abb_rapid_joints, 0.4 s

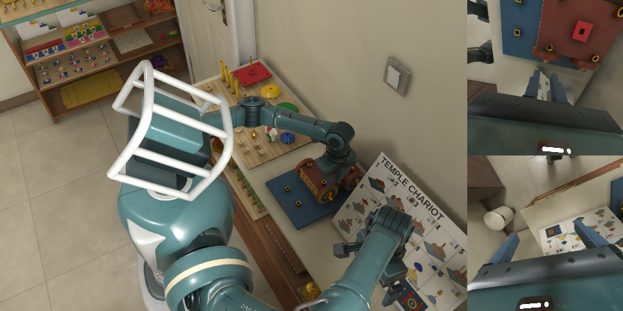R joints -22 135 28 113 -52 74 -143, 392 -277 345, 0 0 -100, 0 100 0, 110. L joints 67 24 -66 86 68 -101 -26, 503 107 156, 0 0 -100, 99 15 0, 21. Torso joints 444. Base. Camera 60 -592 1238, 13 64 -76, 95 -30 -9
T_ROB_R: MoveAbsJ [-21.9,135.0,28.3,112.9,-51.6,74.3,-142.7], vmax, fine, tool0;
T_ROB_R: g_MoveTo 110.0;
T_ROB_L: MoveAbsJ [66.8,24.3,-66.4,86.2,67.8,-101.2,-26.1], vmax, fine, tool0;
T_ROB_L: g_MoveTo 21.3;
Set_torso [444.4];
Set_base [0.0,0.0,0.0];

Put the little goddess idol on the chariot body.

T_ROB_L: MoveAbsJ [68.1,24.2,-65.6,86.6,68.9,-103.0,-25.8], vmax, fine, tool0;
T_ROB_L: g_MoveTo 21.9;
Set_base [0.0,0.1,0.0];
